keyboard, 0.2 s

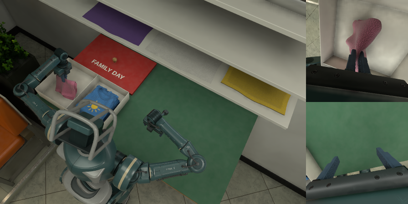R 68 1241 518, 3 100 9, 81 3 -59, 101. L -524 1286 879, -14 97 -22, 50 26 83, 8. Base. Camera 1420, 5 87 49, 100 -5 0

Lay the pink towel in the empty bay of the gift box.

L> d7 f13 w12 k1 j1 x4
